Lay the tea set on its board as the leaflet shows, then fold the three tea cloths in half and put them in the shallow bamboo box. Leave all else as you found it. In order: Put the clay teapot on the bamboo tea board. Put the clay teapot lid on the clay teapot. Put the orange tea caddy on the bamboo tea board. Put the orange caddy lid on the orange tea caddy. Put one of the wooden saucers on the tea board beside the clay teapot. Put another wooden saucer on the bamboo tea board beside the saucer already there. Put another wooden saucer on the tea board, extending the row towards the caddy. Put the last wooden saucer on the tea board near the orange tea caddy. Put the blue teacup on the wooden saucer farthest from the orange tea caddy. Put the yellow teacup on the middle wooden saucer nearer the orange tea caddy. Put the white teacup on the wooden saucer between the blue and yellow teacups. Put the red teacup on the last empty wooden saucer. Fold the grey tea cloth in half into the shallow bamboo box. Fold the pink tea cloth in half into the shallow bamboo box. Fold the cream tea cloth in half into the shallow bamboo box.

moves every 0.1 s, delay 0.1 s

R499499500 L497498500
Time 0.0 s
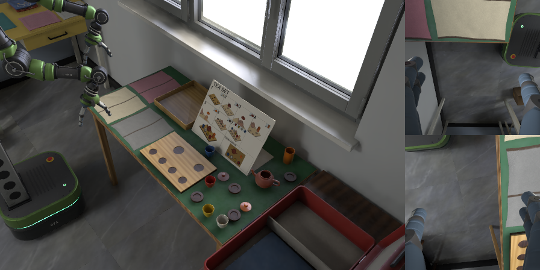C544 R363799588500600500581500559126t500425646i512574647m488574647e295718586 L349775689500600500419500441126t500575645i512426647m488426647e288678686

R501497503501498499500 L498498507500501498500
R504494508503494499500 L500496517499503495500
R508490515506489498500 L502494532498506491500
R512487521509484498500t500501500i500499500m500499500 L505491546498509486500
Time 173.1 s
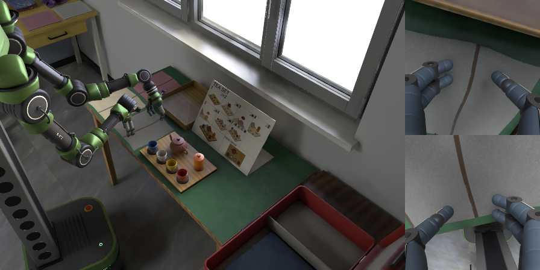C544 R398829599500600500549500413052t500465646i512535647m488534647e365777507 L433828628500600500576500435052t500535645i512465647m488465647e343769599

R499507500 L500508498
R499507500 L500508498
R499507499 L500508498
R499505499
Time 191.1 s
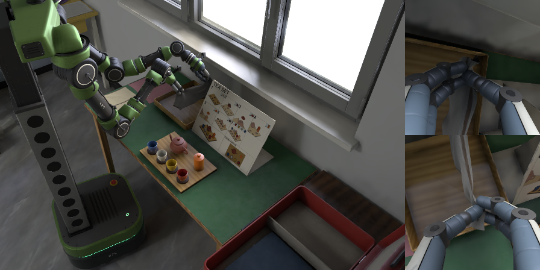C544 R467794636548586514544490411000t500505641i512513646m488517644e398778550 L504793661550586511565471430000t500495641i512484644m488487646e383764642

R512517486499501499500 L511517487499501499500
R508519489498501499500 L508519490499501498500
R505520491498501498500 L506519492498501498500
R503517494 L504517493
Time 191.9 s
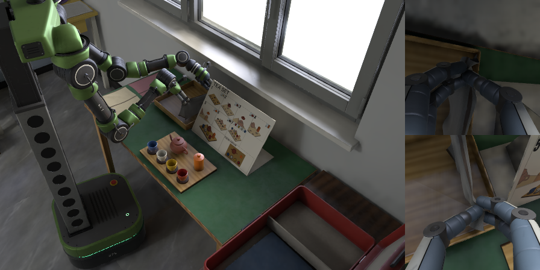C544 R473804630550586512542487410000t500505641i512513646m488517644e396779546 L510803655552585508564468430000t500495641i512484644m488487646e385763641

hold
hold
hold
hold
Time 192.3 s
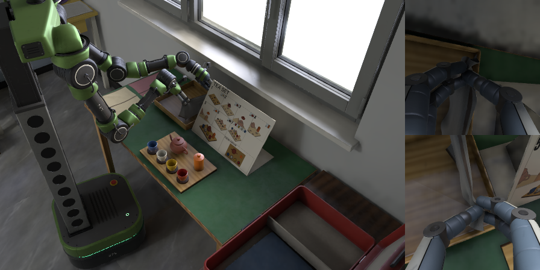C544 R473804630550586511542487410000t500505641i512513646m488517644e396779546 L510803655552585508564468430000t500495641i512484644m488487646e385763641

hold
hold
R497501502500501500500 L497501503
R494503506 L495503506500501499500
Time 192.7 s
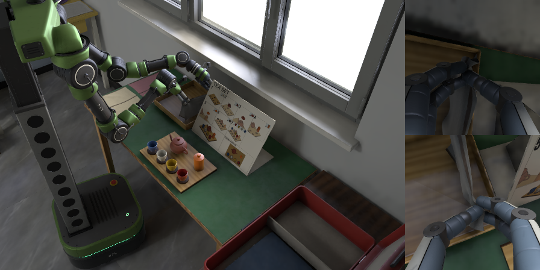C544 R473804630550586511542487410000t500505641i512513646m488517644e396779546 L510803655552585508564468430000t500495641i512484644m488487646e385763641

R490507510 L491507510499501499500
R488509513499501499500 L489509513
R486511515 L487511515499501499500
R486512515 L486512516499501498500
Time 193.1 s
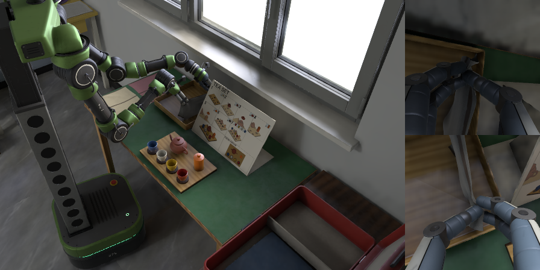C544 R471806632550586511541487410000t500505641i512513646m488517644e396779547 L508805657553585507563467429000t500495641i512484644m488487646e384764642

R485512516499500500500 L486512516498501499500
R486513515499500500500 L486513516498501499500
R486513515498501500500 L487513516497501500500
R487514514497501501500 L487514515497502500500
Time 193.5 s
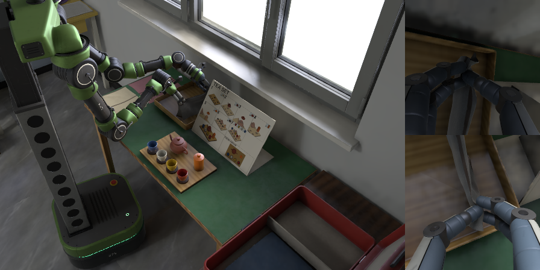C544 R466810638551586509541485410000t500505641i512513646m488517644e395779549 L503809663554584505562465429000t500495641i512484644m488487646e380765644

R487514515497501501500 L488514515496501501500
R487514514496501502500 L488514514496501501500
R487515514496501502500 L488515514495501502500
R488515514496501502500 L488515514496501501500
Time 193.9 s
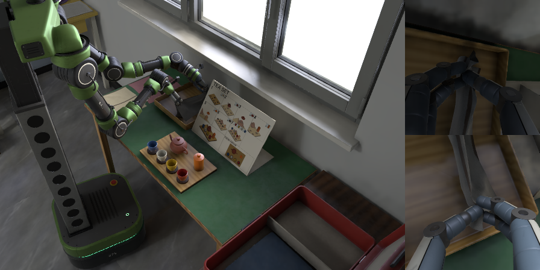C544 R462815642550586505540483410000t500505641i512513646m488517644e395778552 L499814668553585501561462430000t500495641i512484644m488487646e379766647

R488516513496501502500 L488515514495501502500
R488516513496500503500 L488515514495501502500
R488515513496500503500 L489515514494502502500
R489516513495501503500 L489515514494502502500
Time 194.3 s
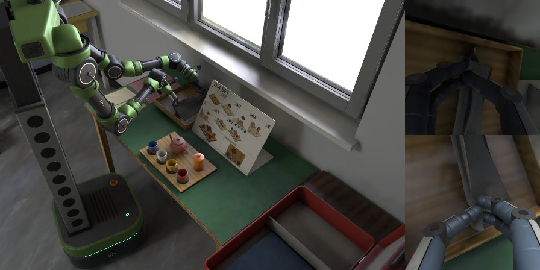C544 R458821647547588500540479411000t500505642i512513646m488517644e396776557 L495820673551586495561459432000t500495641i512484644m488487646e379765651

R489516513495501503500 L489515514494501502500
R488516513495501503500 L488515514495501503500
R488515513495500503500 L488515513495501503500
R489514513496500503500 L489513513496501503500
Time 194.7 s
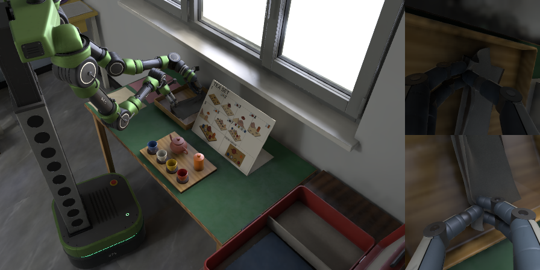C544 R455826651545589495539475411000t500505641i512513646m488517644e397775562 L492825677549586489561456433000t500495641i512484644m488487646e380763654

R491511510497500502500 L491511509496500502500
R493507507498501502500 L494507507
R496503503 L496503503499500501500
hold
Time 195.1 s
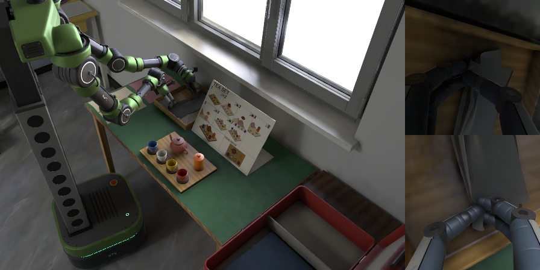C544 R452831655542590491540472412000t500505641i512513646m488517644e398772567 L489829681547587484561455435000t500495641i512484644m488487646e381760658

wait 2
Rt500516490i500480492m500492498 Lt500485491i500509497m500519492
Rt500511494i500485494m500497499 Lt500490495i500504499m500514495
R499499499t500509496i500486496m500498500 Lt500492496i500502499m500513495
Rt500503498i500489496m500497500 L499498499t500498499i500503500m500510497
R498498500t500490502i500495499m500496502 L499498500t500511502i500503501m500504499
Rt500483503i500501500 L499497500t500518503i500503502m500499500
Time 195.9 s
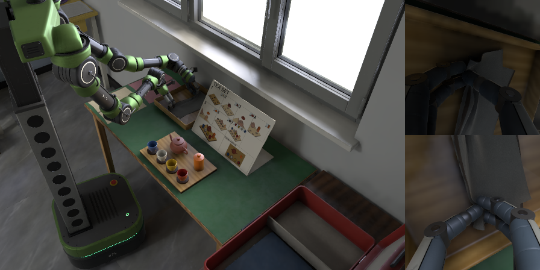C544 R451831656542590490540472412000t500504642i512513647m488518645e398772567 L488829681547587484561455435000t500496642i512483645m488487647e381760658

R499497500t500482503i500501500m500496502 Lt500519504i500503502m500499500
R499497500t500483502i500506500m500501501 L498497500t500516502i500498501m500494500
R499497500t500493501i500503500m500501500 Lt500508501i500498500m500496500
Rt500494500i500506500m500505500 L498497500t500506500i500495500m500494500
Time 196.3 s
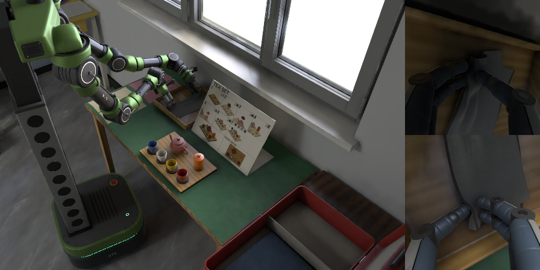C544 R451830656542590490540472412015t500483646i512515647m488515647e398772567 L488829681547587484561455435015t500517645i512485647m488485646e381760658

R499497500i500504500 L498497500
R498497500t500495500i500506500m500506500 L498497500t500504500i500495500m500495500
R498496501i500503500m500503500 L497496501t500504500i500496500m500496500
R496495503t500495500i500505500m500505500 L496495502t500505500i500495500m500495500
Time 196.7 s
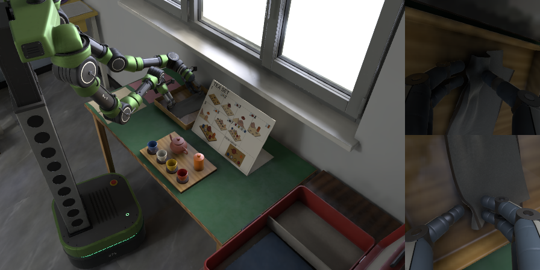C544 R451830656542590490540472412024t500479646i512520647m488520647e398772568 L488828682547587484561455435024t500521645i512480647m488480646e381760658

R495493504 L495493504i500496500
R493491506t500495500i500505500m500506500 L493491505t500505500i500495500m500495500
R491488506t500497500m500503500 L491487506i500496500m500496500
R487482504t500496500i500505500m500504500 L487481504t500504500i500495500m500495500
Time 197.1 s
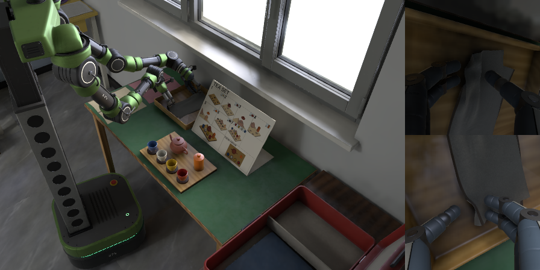C544 R449828658542590490539472412035t500473646i512526647m488526647e397771569 L486826683547587484561455435036t500527646i512474647m488474646e379762658

R483475501t500497500m500503500 L483474501t500503500i500496500m500496500
R478468497t500496500i500504500m500504500 L477468497t500504500i500496500m500496500
R476463494t500497500i500503500 L474462494t500504500i500496500m500496500
R473461493t500496500i500504500m500504500 L473460493
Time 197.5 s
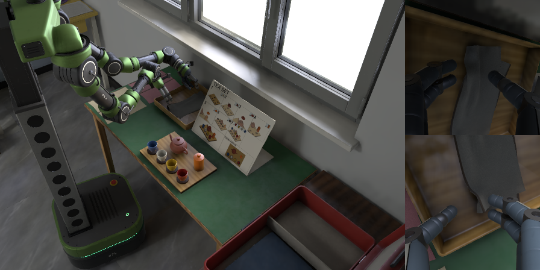C544 R444820658542590490540472412044t500469646i512530647m488530647e395772568 L481818684547587484561455435045t500532646i512469647m488469647e371768655

R474461492 L474461492t500503500i500497500m500497500
R479468494t500497500m500503500 L479469493
R486477495 L485478495
R492488497i500501500 L492487497
